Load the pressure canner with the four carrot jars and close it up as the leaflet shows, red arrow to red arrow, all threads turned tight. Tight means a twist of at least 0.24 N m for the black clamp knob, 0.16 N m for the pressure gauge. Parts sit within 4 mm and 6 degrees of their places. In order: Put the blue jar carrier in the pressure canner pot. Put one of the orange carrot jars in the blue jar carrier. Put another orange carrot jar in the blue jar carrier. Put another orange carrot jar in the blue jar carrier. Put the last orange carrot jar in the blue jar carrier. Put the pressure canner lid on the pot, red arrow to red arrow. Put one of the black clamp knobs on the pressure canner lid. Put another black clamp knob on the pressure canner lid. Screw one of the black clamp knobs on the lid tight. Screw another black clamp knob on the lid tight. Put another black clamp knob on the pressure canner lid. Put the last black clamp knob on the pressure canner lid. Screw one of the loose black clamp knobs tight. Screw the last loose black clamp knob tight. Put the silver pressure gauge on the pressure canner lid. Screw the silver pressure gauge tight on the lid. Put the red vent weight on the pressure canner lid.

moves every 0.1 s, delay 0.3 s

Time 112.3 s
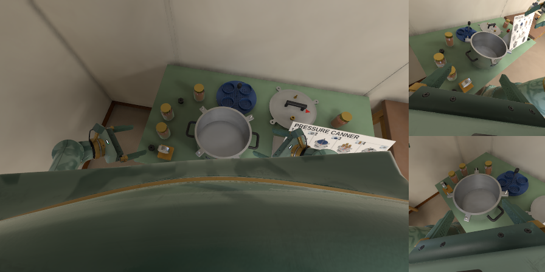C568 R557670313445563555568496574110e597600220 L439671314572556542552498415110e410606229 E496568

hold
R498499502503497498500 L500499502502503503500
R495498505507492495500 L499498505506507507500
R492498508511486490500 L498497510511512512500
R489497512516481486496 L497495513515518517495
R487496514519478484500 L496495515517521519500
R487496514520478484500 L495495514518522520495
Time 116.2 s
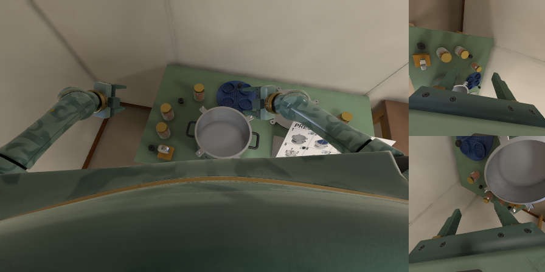C568 R540661352451570552513565425075e601597264 L423658353518578560527437573071e392592254 E496568

R511498510516480478500 L501498505509524522500e497495506
R512497510515480478496 L501498505508524523500
R513497510515481477500 L502499505508524523500
R514497510515481476497 L502499505509523523496
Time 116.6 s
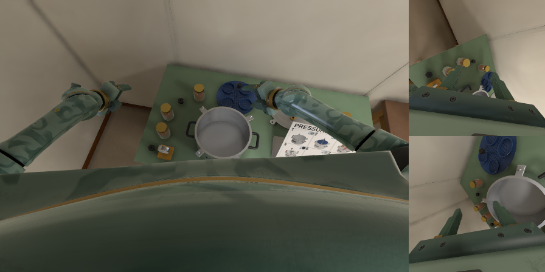C568 R544660356458572556556569453071e603593269 L424657355516574565569445546066e390590256 E496568

R515497510514481476500 L502499504509523524500
R516496511514481476500 L503498503508523524497
R517495510514481476500 L503499502506520521500
R518494510514482475496 L502500502505515516500
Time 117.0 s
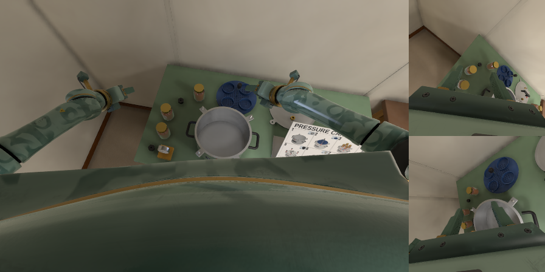C568 R550659361466572561586550489064e605590272 L424657358514571569595470511062e389588259 E496568

R516495509512485478500 L501500502503509510500
R512496507509489483500
R507497504505493490500 L500500499500501500500
R503498501502497496500
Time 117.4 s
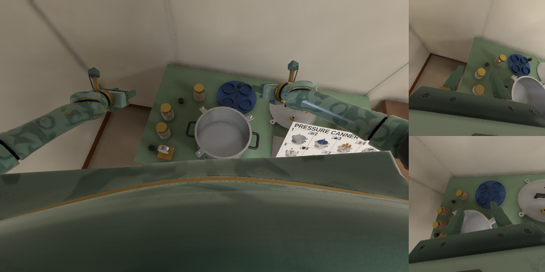C568 R557657365475570567597514521060e607587274 L425656359513569572599499483059e388586262 E496568

hold
R500500499
L500499500
hold
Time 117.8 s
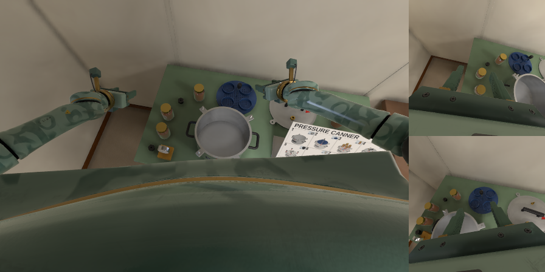C568 R560656367478568570595500530060e608585275 L426656359514569572598500481059e388585262 E496568

Re499504497
hold
Re501503499 Le499504498
hold
R500499500e504504500 Le497505498
Re505504500 Le496505499
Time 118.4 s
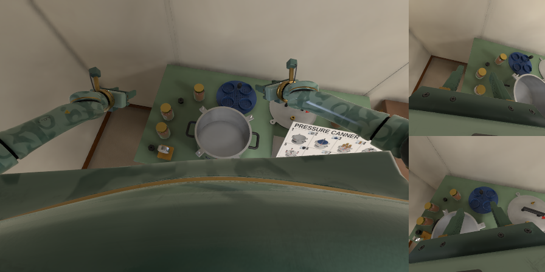C568 R560656367478568570595500530060e608586274 L425656359514569571598500481059e388585262 E496568

Re505505500 Le495505499
Re504505500 L500498500e495504500
Re505506500 Le495506500
Re506506501 Le495506500
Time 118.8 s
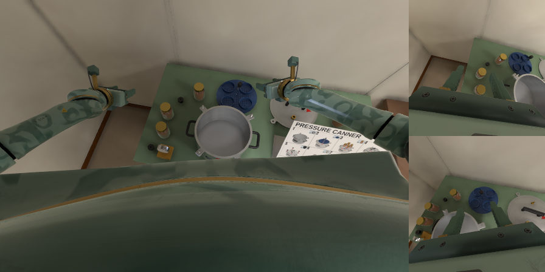C568 R560653367478568570595500530060e609585274 L425653359514569571598500481059e387584262 E496568

Re506507501 Le495507500
R500499500e506508500 Le494507500
Re506508500 Le494508500
Re506508501 Le494509500
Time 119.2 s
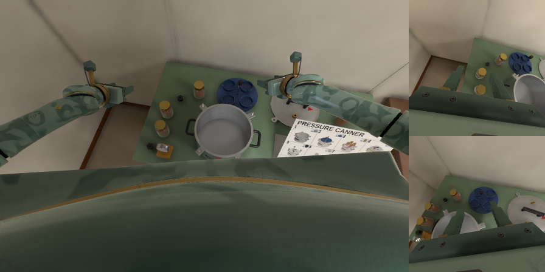C568 R560648367478568570595500530060e611583274 L425649359514568572598500481059e385582262 E496568

R500499500e506509501 Le494509500
Re506510501 Le494509500
Re506510501 Le493510500
Re507510502 Le493511500
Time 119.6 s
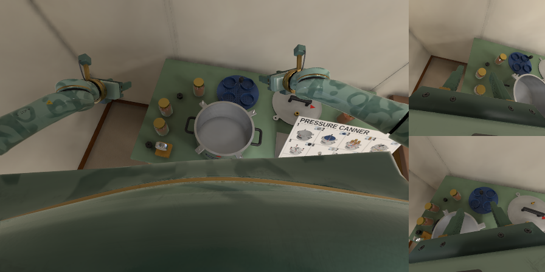C568 R560642367478568570595500530060e614580274 L425642359514569572598500481059e382579261 E496568

R500499500e506511502 L501499500e494511501
Re506511501 Le494511501
Re506511502 Le494511501
Re506512502 Le494511501
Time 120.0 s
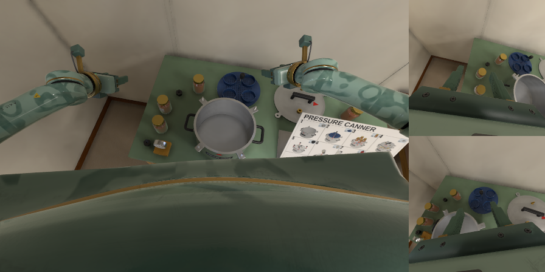C568 R560634366478568570595500530060e617576275 L425634359514568572598500481059e379576261 E496568

Re505512502 Le494512501
R500499500e505512502 Le495512501
Re505512502 Le495512501
Re504512503 Le495512501
